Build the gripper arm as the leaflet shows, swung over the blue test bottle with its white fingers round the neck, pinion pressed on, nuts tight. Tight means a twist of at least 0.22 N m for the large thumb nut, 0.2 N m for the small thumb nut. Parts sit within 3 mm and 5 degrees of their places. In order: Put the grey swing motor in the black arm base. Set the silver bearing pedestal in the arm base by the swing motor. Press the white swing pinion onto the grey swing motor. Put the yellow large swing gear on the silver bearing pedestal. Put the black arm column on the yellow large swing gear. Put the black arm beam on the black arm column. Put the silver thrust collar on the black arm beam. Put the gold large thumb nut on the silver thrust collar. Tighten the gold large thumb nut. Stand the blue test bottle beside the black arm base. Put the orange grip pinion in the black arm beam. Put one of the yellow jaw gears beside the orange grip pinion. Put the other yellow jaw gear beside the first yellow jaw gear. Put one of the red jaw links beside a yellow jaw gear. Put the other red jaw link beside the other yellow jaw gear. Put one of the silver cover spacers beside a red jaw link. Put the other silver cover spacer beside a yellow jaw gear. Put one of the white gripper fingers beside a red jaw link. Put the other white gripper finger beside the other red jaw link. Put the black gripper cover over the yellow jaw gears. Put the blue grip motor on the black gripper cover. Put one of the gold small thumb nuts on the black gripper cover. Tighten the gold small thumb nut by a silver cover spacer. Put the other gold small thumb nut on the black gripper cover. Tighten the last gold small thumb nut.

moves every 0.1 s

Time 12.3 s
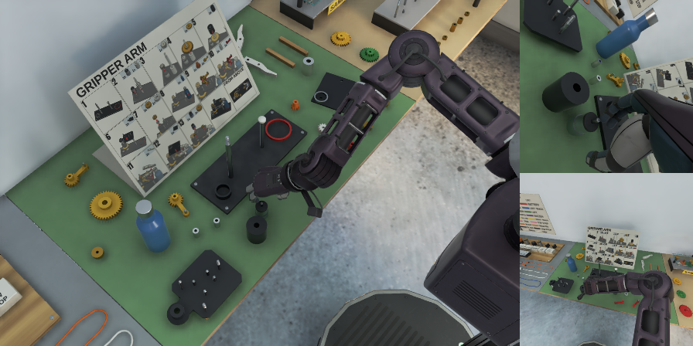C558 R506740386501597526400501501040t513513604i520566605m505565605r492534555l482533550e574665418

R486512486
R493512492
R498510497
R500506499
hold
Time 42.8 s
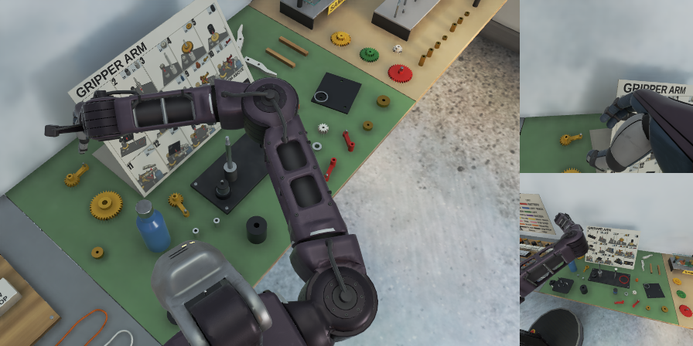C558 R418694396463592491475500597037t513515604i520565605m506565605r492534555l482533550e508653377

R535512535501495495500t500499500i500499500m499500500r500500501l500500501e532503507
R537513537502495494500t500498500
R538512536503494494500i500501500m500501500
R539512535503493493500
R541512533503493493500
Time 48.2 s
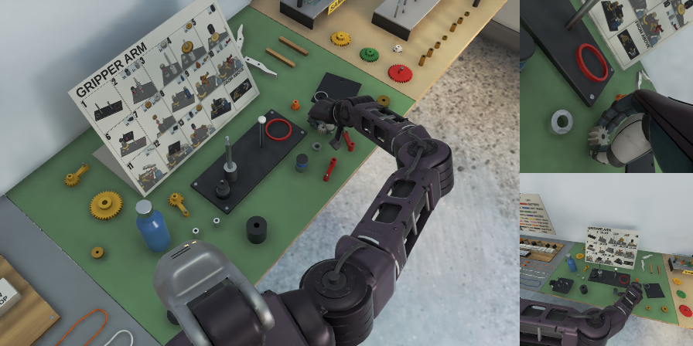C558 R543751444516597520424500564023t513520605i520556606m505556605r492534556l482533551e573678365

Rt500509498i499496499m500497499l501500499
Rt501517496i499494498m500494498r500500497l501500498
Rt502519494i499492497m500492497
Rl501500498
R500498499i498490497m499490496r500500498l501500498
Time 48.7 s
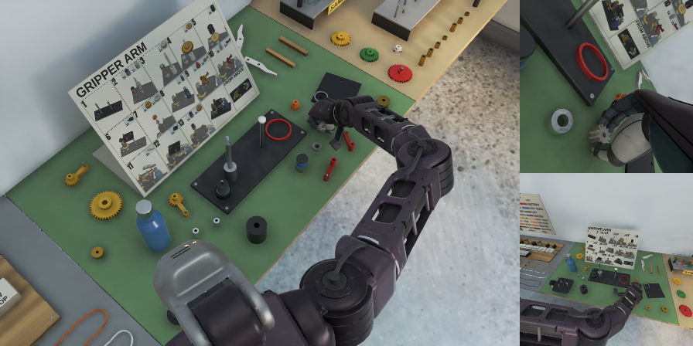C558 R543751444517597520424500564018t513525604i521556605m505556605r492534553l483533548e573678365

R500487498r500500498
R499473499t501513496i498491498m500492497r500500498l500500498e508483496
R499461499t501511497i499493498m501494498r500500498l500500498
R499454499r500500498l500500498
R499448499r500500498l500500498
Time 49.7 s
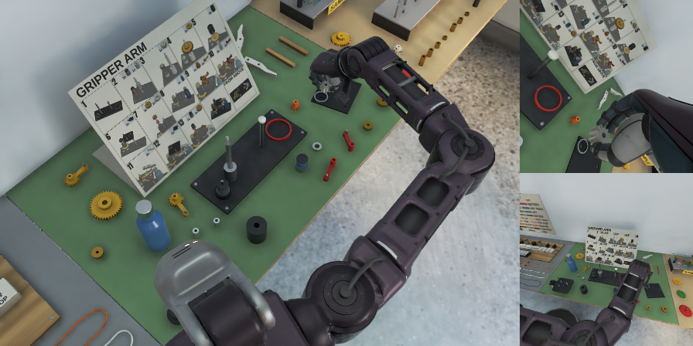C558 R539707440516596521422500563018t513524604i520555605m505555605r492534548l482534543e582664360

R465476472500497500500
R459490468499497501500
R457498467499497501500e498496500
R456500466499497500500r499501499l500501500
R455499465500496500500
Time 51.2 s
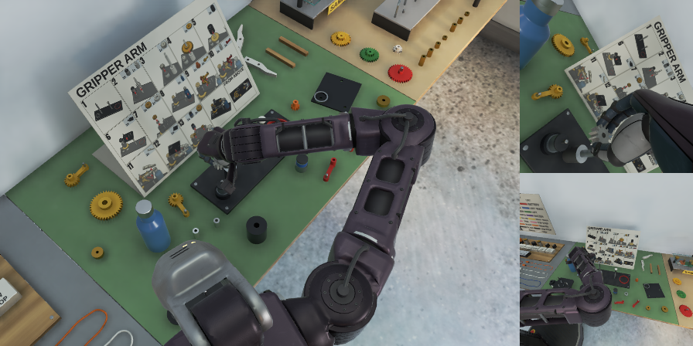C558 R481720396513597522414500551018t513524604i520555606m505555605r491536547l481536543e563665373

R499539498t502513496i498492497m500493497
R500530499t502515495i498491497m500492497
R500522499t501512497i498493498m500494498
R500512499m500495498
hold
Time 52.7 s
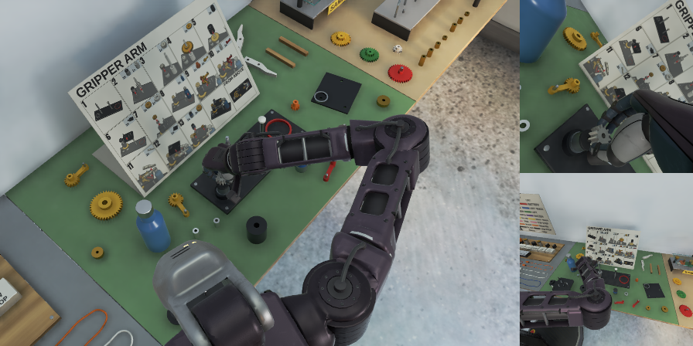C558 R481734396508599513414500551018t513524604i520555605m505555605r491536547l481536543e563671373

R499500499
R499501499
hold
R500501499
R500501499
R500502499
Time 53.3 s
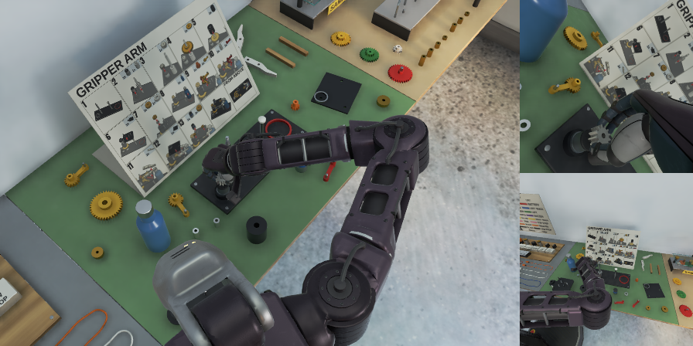C558 R481734396508599514414500551018t513524604i520555605m505555605r491536547l481536543e563671373

hold
R499501499
hold
Rt500512496
hold
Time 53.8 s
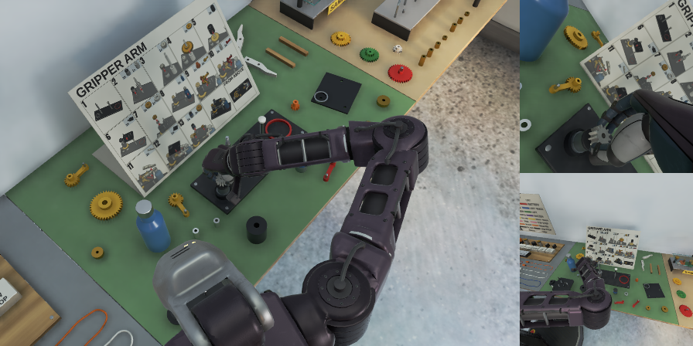C558 R481735396508599513414500551018t513524604i520555605m505555605r491536547l481536543e562672373

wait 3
R500500499
hold
R500500499
hold
hold
R500502499t501517495i499491497m500492497
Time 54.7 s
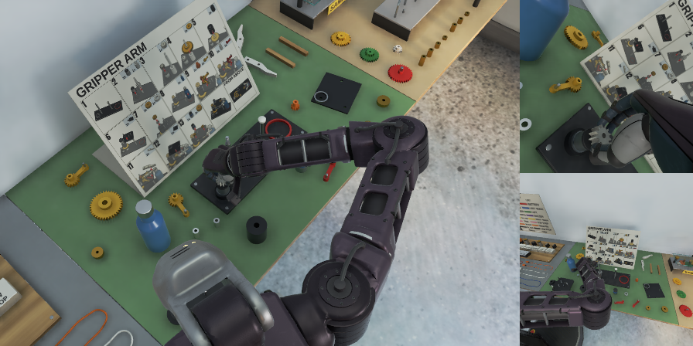C558 R481735396508599513414500551018t512524604i520555605m505555605r491536547l481536543e563672373

R500503499t502518495i499490497
R500504499500500501500
R499504500m500491497
R499504500
R499504499
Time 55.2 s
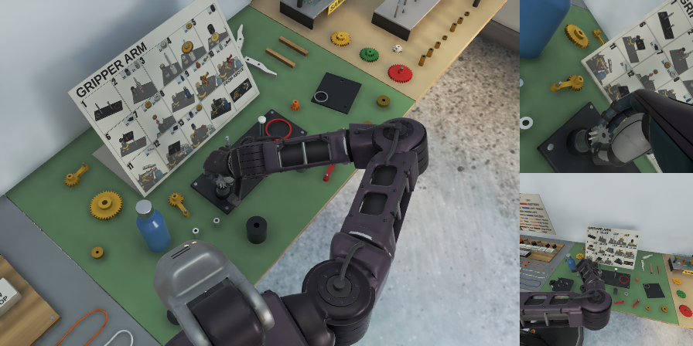C558 R481737396507599513414499551017t512524604i521554605m505555605r491536547l481536543e562673372

R500504499500500501500
R500504499
Rt503520493i497489497
R500503499t503523491i497488496m500489495
Rt504525490i497487496m500488495
hold
Ri498487495
R500502499
R500501499
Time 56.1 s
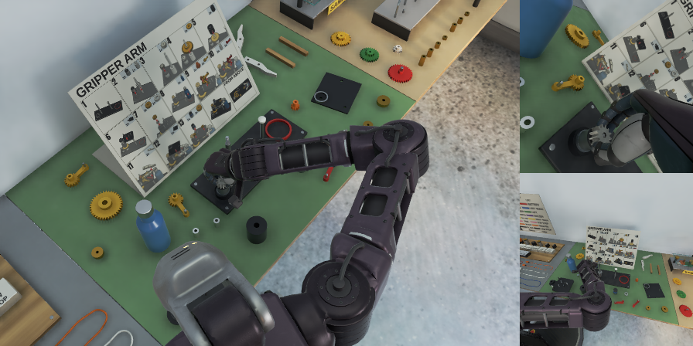C558 R482738396506599514414498551016t512525604i520554605m505554605r491536547l481536543e563674372

R499499499
R499498499
R499498499t503521492i497489496m499490496
R500497499t503517494i498491497m499492497
R500497499
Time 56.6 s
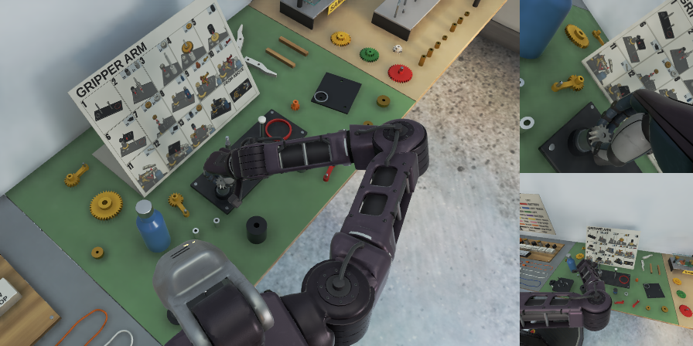C558 R482738396506599513414499551017t513525604i520555605m505554605r491536547l481536543e563673372

Rt502517494
R499499499i498490497
hold
hold
R499500499
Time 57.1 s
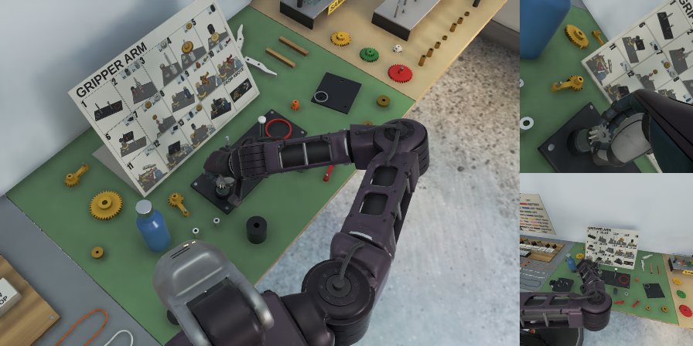C558 R482737396506599513414498551017t514525604i520555605m505554605r491536547l481536543e563673372

R499501499
R500502500499500499500
hold
R500500499
Rt500517495
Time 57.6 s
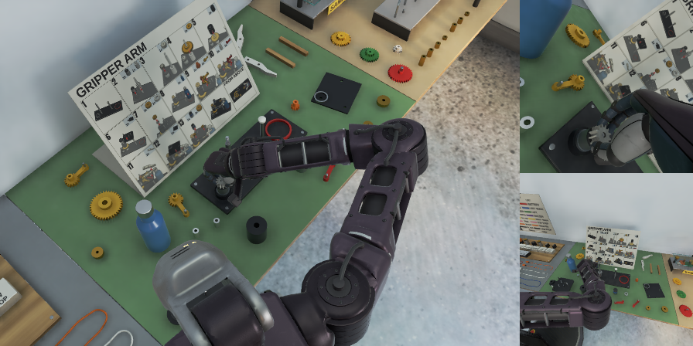C558 R481738396507599512414500551017t514525604i520555605m505554605r491536547l481536543e562673372

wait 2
Rt501509498i499495499m500496499
Rt501500500i500501500m500499500
Rt501498500i500502500m500502500
Rt500496500i500504500m500504500
Rt500491500i500509500m500509500r500500501l500500501
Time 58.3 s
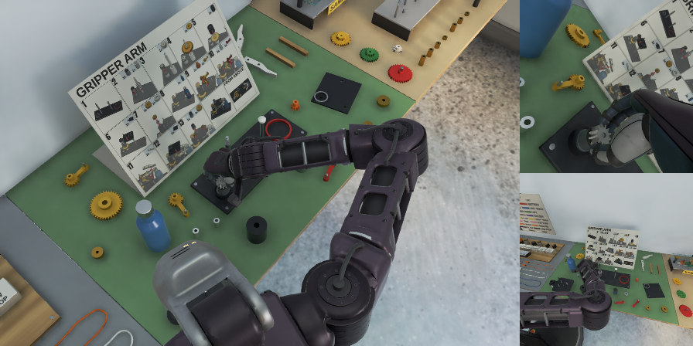C558 R482738396507599512414500551022t513522605i520558605m504557605r491536547l481536543e563673372

Rt500491500i499510500m501510500r500498505l500498504
Rt500494500i500506500m501506500r500499504l500499503
Ri500501500m501501500r501498504l501498504
Rr500499504l500500502
Rr500500504
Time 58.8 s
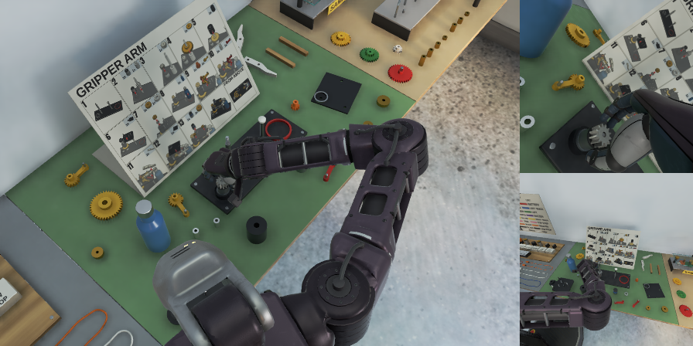C558 R482738396507599512414500551038t513514605i520566605m505565605r492533552l482533547e563673372

Ri500499500l500500501
hold
Rr500500501l501500501
hold
Rl500500501
R499493499t500498500i500502500m500502500
R499481499
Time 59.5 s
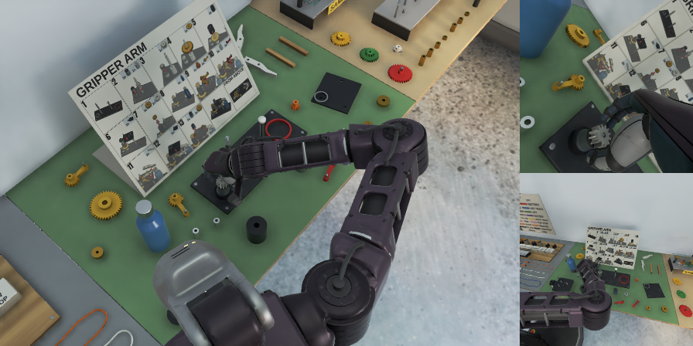C558 R482737396507599512414500551038t513513605i520565605m505565605r491534556l482534549e563673372

R492475498499503501500
R480478497497510502500
R469485496496516503500e471498512
R462492495495521504500e462501514
R461496495494525505500e457504513
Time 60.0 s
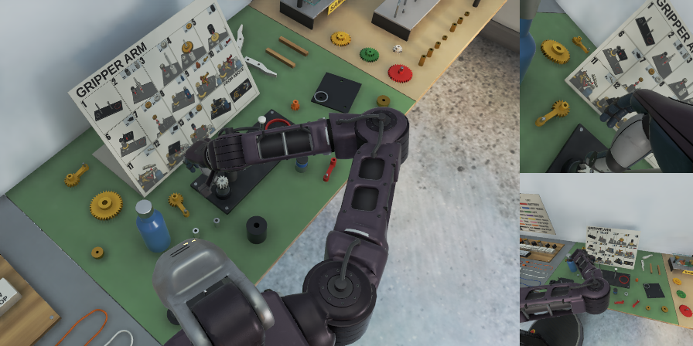C558 R470728395504600505427499568042t513512605i520567605m506566605r491534556l481534549e552671377

R462498495494526506500
R464499495495527507500
R465500494496527508500e457502504
R466500494497527509500e457489503
R467500494498527509500e455482501
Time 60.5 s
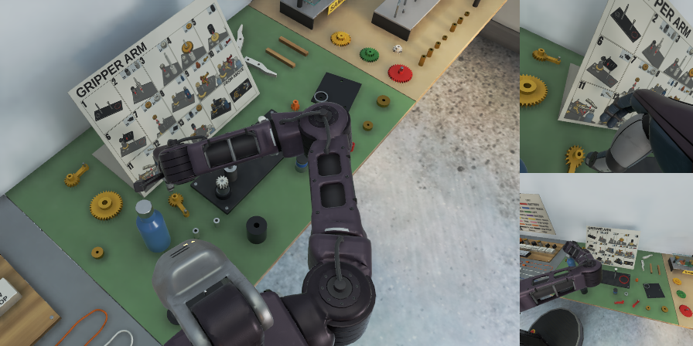C558 R450727392490599497468500595042t513512605i520567605m506566605r491534556l481534549e529671380

R468500493499527509500e452484497
R468498493499527509500e451483494
R466499493500528509500
R464500493501528509500
R462501493502526508500e442481477
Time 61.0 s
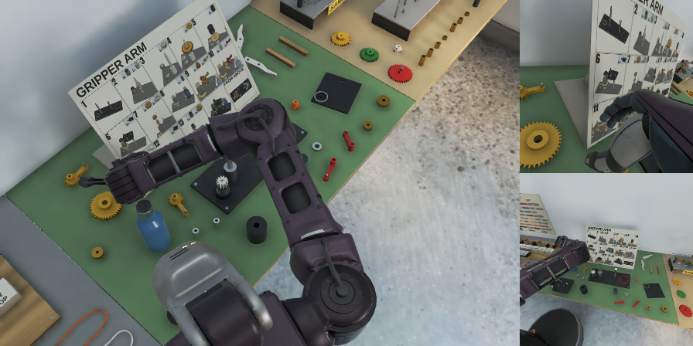C558 R432728389474596504518501598042t513512605i520567605m506566605r491534556l481534549e502665376

R462503492503524507500e441485471
R466509492503521507500e453501472
R475517494503516505500e464514476
R485521496502509503500
R494522498501504502500
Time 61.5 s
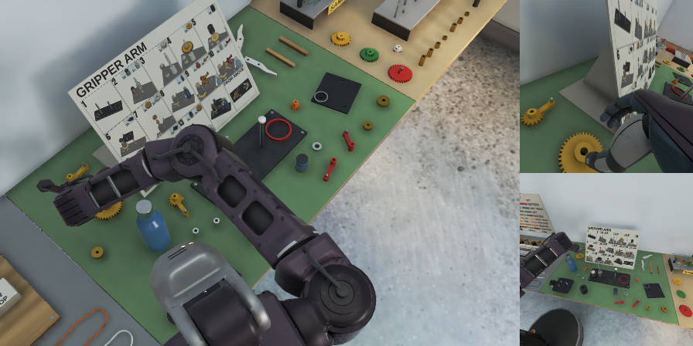C558 R416734387468593518550500587042t513512605i520567605m506566605r491534556l481534549e479666363

R500516499
R501507499
hold
hold
R497507501e501513499
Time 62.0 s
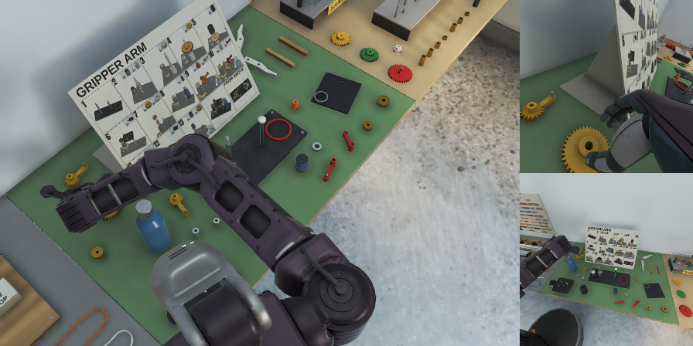C558 R416739387468593519551500586042t513512605i520567605m506566605r491534556l481534549e479670362

R494515502e497523495
R495519502e498525494
R497518501e500522495
R499515500e500518496
R500509499e500512497
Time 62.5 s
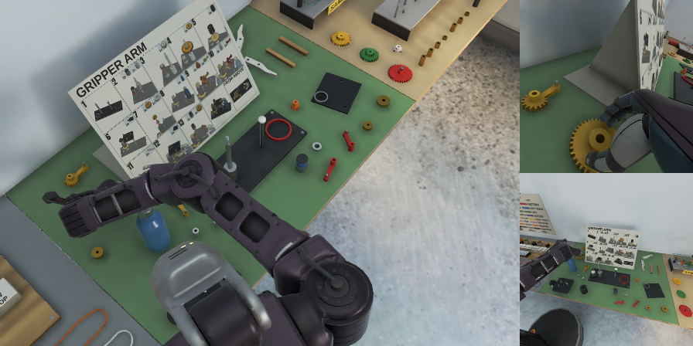C558 R414747389468593519551500586042t513512605i520567605m506566605r491534556l481534549e478681360

R500504499
hold
hold
Rt500506500i500495500m499496501l501499501
hold
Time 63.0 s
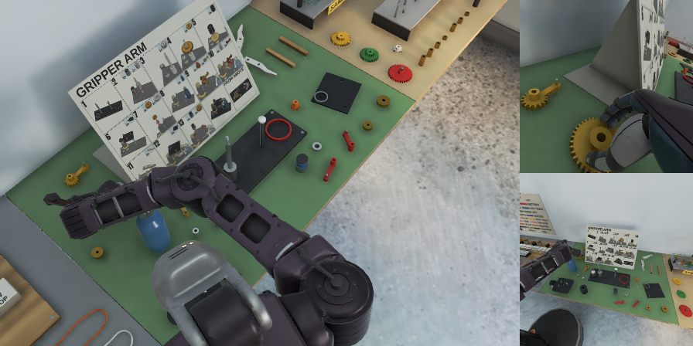C558 R414748389468593520551499586037t513514605i520564605m506565605r491534556l482533550e478682360

R500502498i500495500m499496501
Rt500505500i500494500m500495500
Rt500504500i500494500m500495500
Rt500505500i500494500
Rt499499500i500494500m499495500
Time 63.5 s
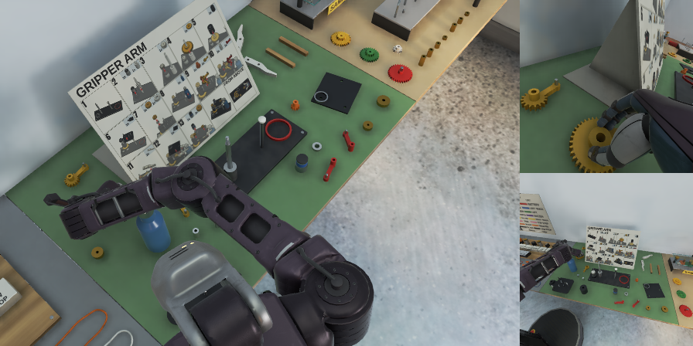C558 R414748389468593520551499586027t513519605i520556606m506561605r491534556l482533550e478682360

Ri500496500m499495500
Ri500499499
Rm500496500
Rm500496501
hold
R500501499t500506499i499499500m499500500
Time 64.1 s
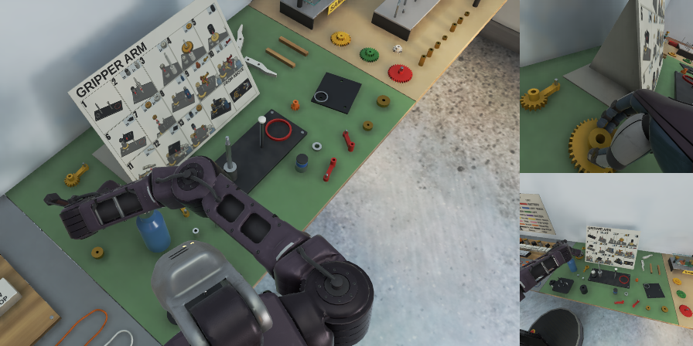C558 R414748389468593520551499586026t512517605i520555605m506556605r491534556l482533550e478682360

R499501499t501515497i499496499m499497498r500500498l500500498
R499500498t502522494i499492498m499493497
R500498499t502523493i499491497m500491496r500500497l501500498
R501496499i498490497m500489496l501500498
R500493499t502520494r500500498
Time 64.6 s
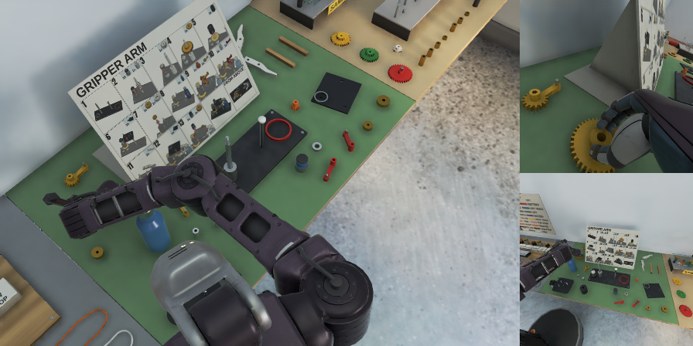C558 R414747388468593519550500586020t513522604i520552604m505557605r492534553l483533548e479682360

R500484499t501513497i499496499m499490497r500500498l500500498e499482504
R500473499r500500498l500500498e497469505
R500462499t500514497r500500498e498462505
R500454499t500516496i499495499m500489496r500500498l500501498e500457504
R500448500t500518494i499494498m500488495r500500498e501453501
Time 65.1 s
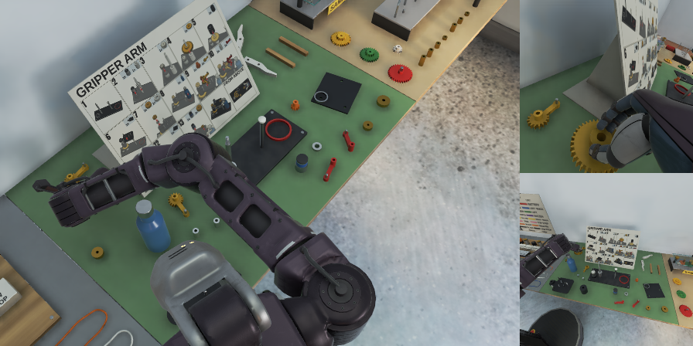C558 R414732388467593519550500586020t513522604i519552604m505557605r492534550l482533545e478666362

R501446500500499499500t500519494i499493498r500501498e503453499
R502446500500496499500l500501499e510457501
R505446501500492500500m500487495r500501499e517460505
R516453504500489500500t499515495i500495498m500489495r500501499l500501499e528455507
R530461508500486500500t498513496m500490496e540453509
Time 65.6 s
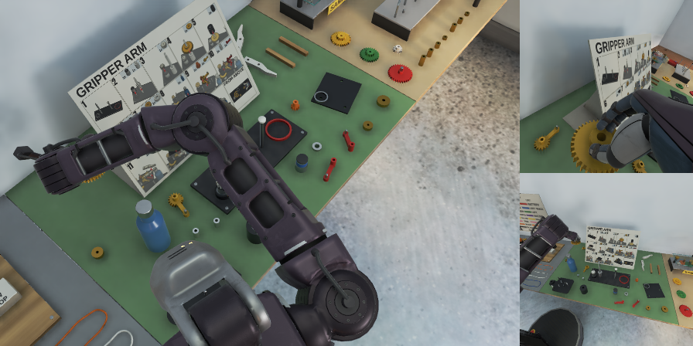C558 R417705389466593516541499591020t513522604i519552605m505557605r492535548l482535543e486642364

R542475512500484500500e553465516
R549489514499484500500t499516496m500489496r500501499e561481520
R552496515499483500500t500519495i499495499m500488496e566491519
R552499514500482499500t501520494m500487495e568497515
R551500513500481499500e572508513
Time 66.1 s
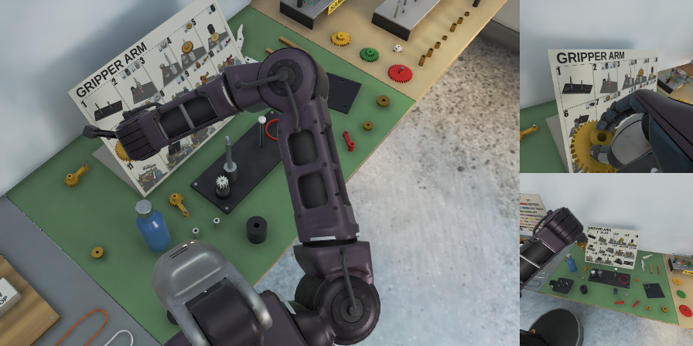C558 R442698397463593505511500599020t512522604i520551605m505557605r492536547l482535543e518631372

R551500514500481500500t501519494i499494498e575516509
R552500514500482500500e575522502
R552499514500483500500e571529496
R551499514500484500500
R548500514500486500500
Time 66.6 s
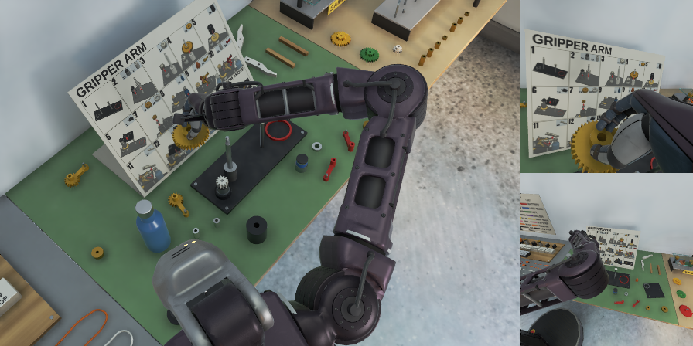C558 R470698404463593492478499598020t512522604i520551605m506557605r492536547l482535543e557643372

R542503512500490500500e544521484
R534506509500493500500e534520486
R522512505500495499500
R510514502
R502510500t501515496i499496499m499487495
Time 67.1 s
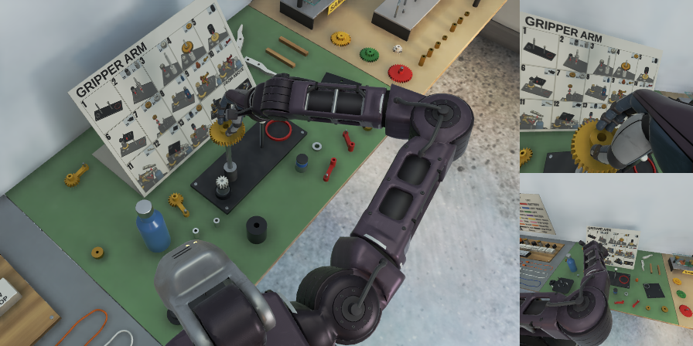C558 R486703408464593488466500594020t512522604i520551605m506557605r492536547l482535543e571651366

R499503500t501512497i499497499m499489495
R499500499
hold
R500500499500500501500
R501501498502502506500
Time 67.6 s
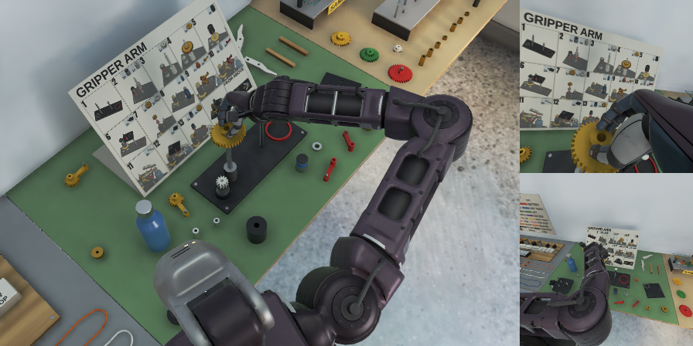C558 R486704408464592488467500594020t513521604i519551605m505557605r492536547l482535543e571652366

R501502497503505510500
R501502496503505510500
R501503497502503507500
R500502498
R499501499500501501500
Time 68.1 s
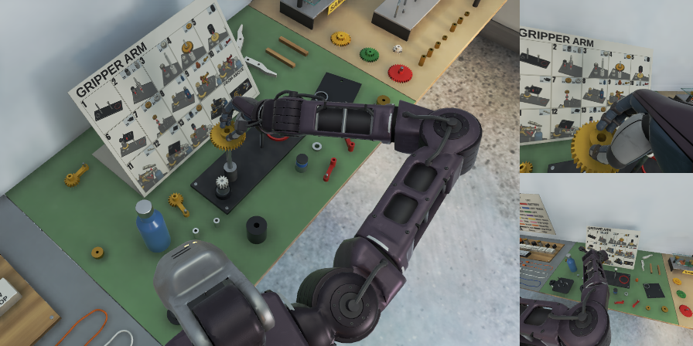C558 R486705408451587494473492596020t513521604i519551605m505557605r492536547l482535543e576657364

hold
Rt499513497
hold
R499499499500499501500
R499500499501498502500
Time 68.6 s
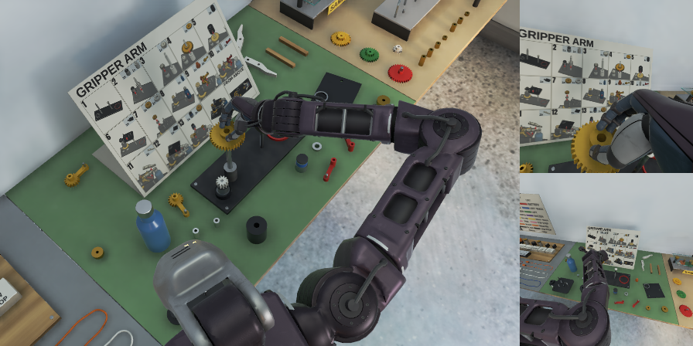C558 R486705408451587494473492596020t512521605i519551605m505556605r492536547l482535543e576657364

R500502499
R500504499
R499504499
R499504499
R499504499
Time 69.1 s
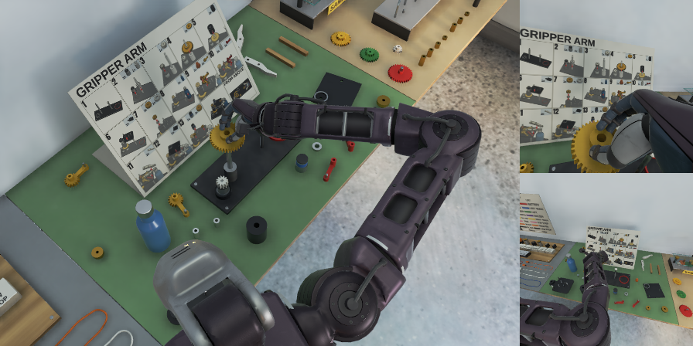C558 R486707408450586494472491596020t512521605i519551605m505556605r492536547l482535543e576658364

R500504499
R500504499
R500504499
R499504499t498514496i500498499
R499504499
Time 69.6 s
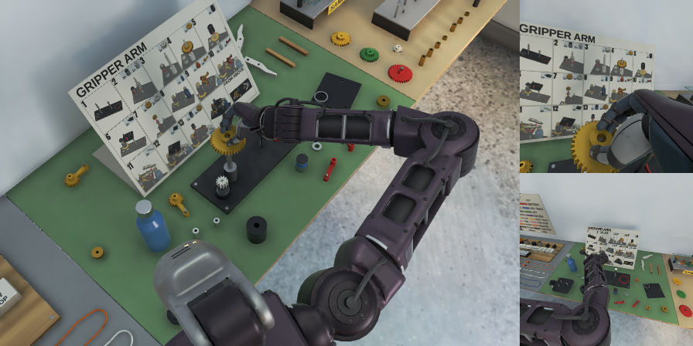C558 R486709408450586494472491596020t512521605i519551605m505557605r492536547l482535543e576659364

R499504499
R499504499
hold
Rt501513497
R500500500
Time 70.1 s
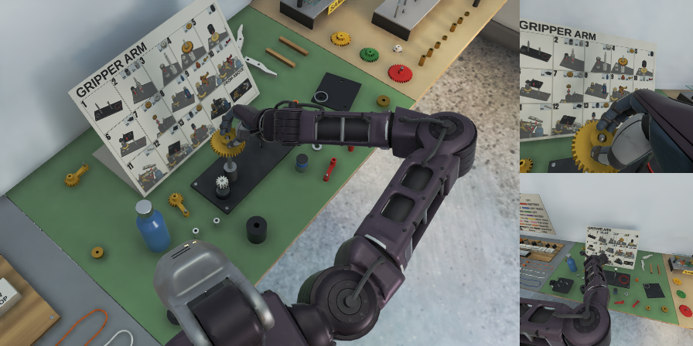C558 R486711408450586494472491595020t511521604i520551604m505557605r492536547l482535543e576659364

hold
hold
R499504499
R499510499
R499515499499501500500
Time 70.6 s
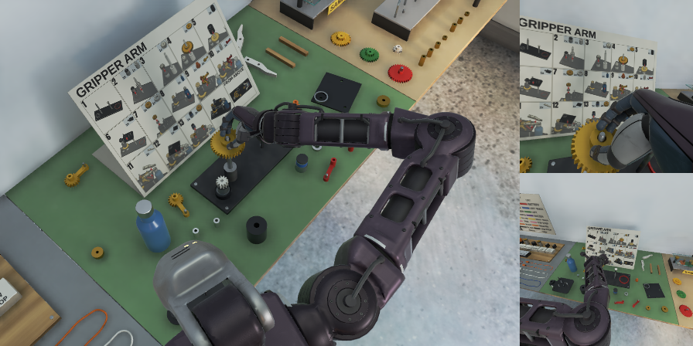C558 R486713408450586494472491596020t512521604i520551604m505557605r492536547l482535543e575660365

R499517499
R499520499499501499500
R499521499499502499500
R500520500499502499500
R500519499499502499500
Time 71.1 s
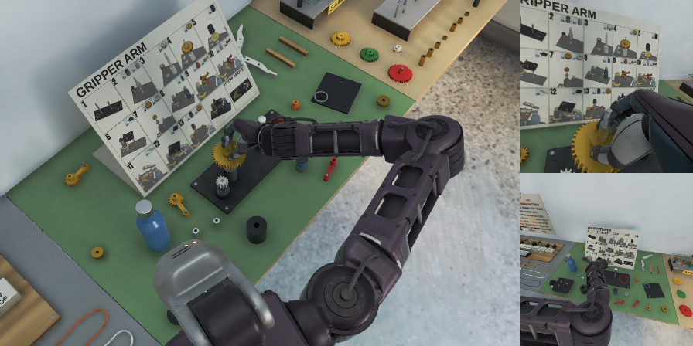C558 R486724408450587493474493596020t512521604i520551604m505557605r492536547l482535543e573664367

R499516499e496505503
R499513499499501500500e495503503
R499510499
R500507499
hold
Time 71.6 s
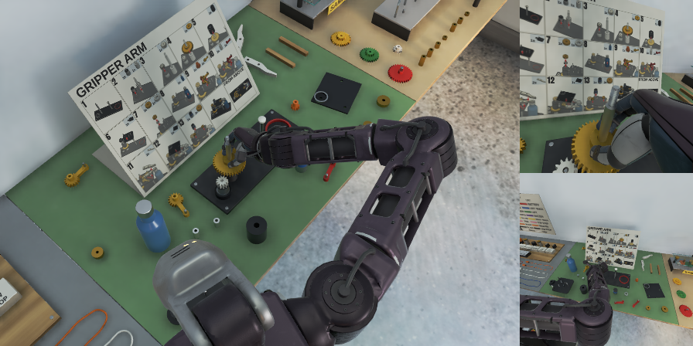C558 R486731408451587492476495597020t512521604i520551604m505557604r492536547l482535543e571667368

hold
hold
R499500499500499500500
R499500500501498500500
R500499500501498500500
R500499499
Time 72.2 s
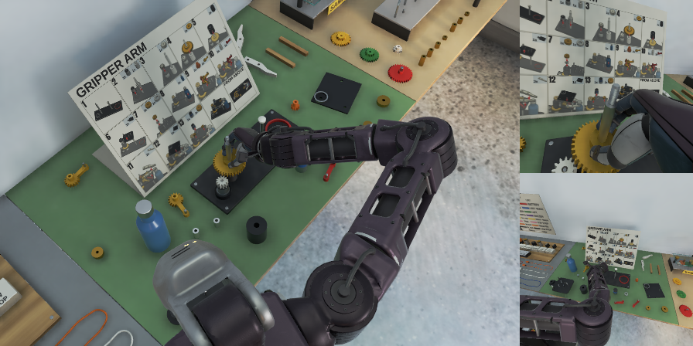C558 R486731408451587492474494596020t512520604i520551604m505557604r492536547l482535543e571667368

hold
hold
R499504499
R499509499500499499500
R499510499
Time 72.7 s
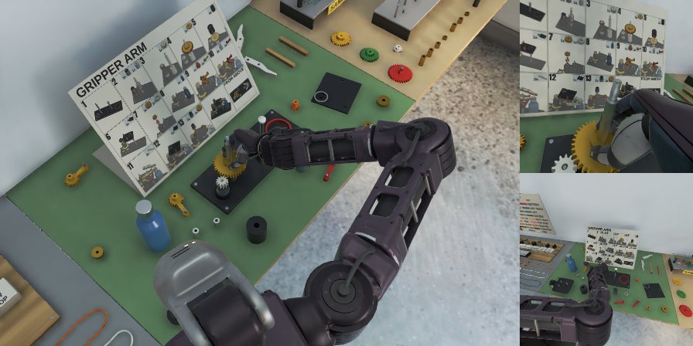C558 R486733408451587492473494596020t512521604i520551604m505557604r492536547l482535543e571668368

R500507499
R500503499
hold
Rt501514497
hold
Rt500510498i499499500m500492497
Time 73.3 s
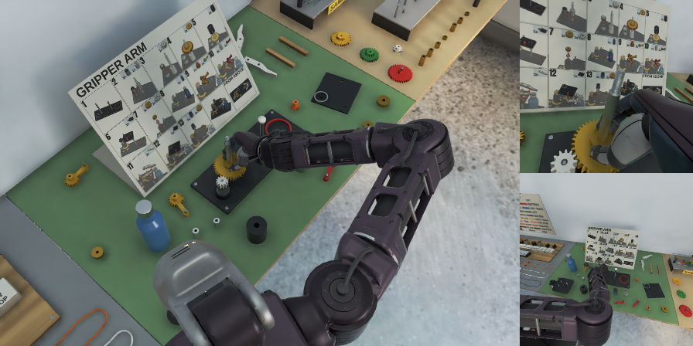C558 R486735408451587491473494596020t512521605i520551604m505557604r492536547l482535543e570669368

Rt500503499i500499500m500497499
Rt500499500i500501500m500501500
Rt500497500i500503500m500503500
Rt500495500i500506500m500505500
Rt500491500i500515501m500511500r500500503l500500502
Rt500494500i500518501m500508501r500499503l500499503
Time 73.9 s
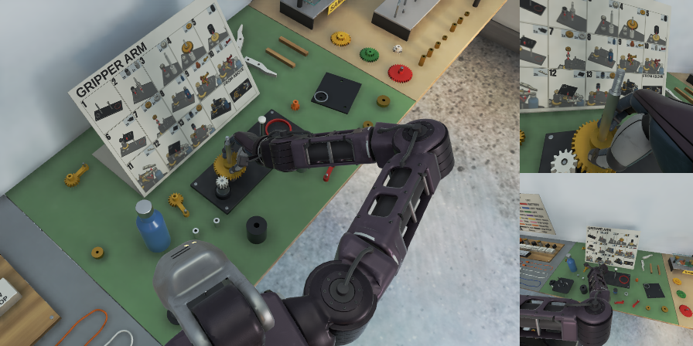C558 R486735408451587491473494596032t512515605i520557605m505563605r492536548l482535543e570669368

Ri500511501m500504501r500498506l500498505
R499500499t500499500i500503500r500499503
Ri500498500m501500500r500500503l500500502
Rr500500502l501500501
Rr500499502l501500501
Rr500500502l501499502
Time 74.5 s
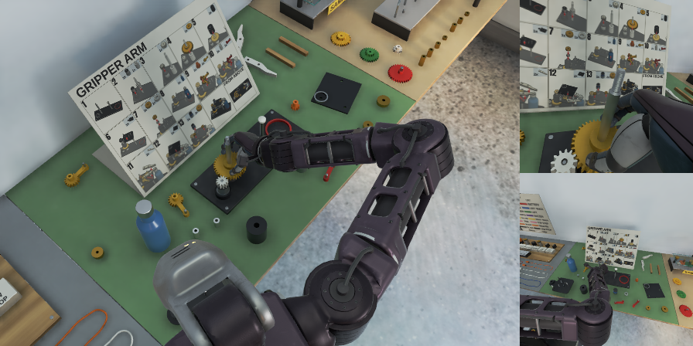C558 R486735408451587491473494596042t512512605i520567605m506567605r492534555l482533549e570669368

Rm500499500r500500501
Rt500501500l500500501
R499498500
R499487500
R499474499
R500462498
R499455497500499500500
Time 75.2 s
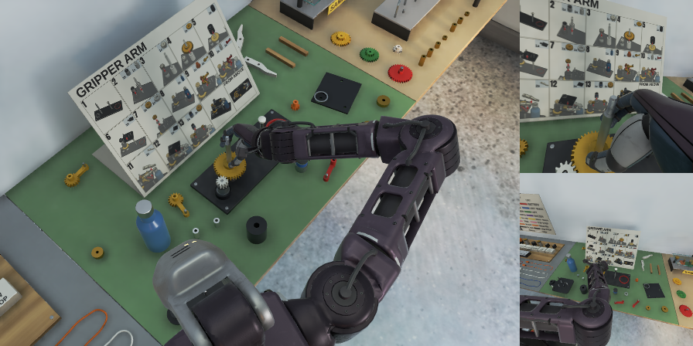C558 R486725408451587492473494596041t512512605i520567605m506566605r492534555l482533550e572664367

R495452492500494500500
R491455483500488500500
R484467471500482500500m500501500
R478480460500478500500
R475491454500476500500
